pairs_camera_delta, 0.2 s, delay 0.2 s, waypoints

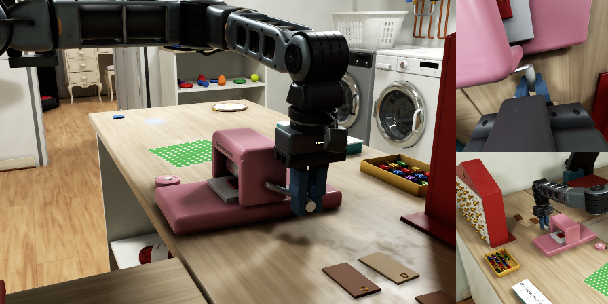R 120 80 711, -1 94 33, 93 -11 34, 18. Camera 328, -1 -96 -29

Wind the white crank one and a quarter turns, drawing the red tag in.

position x=-3 y=-45 z=-14 rotation rx=+0.1 ry=+0.0 rz=-0.1 grip=-1
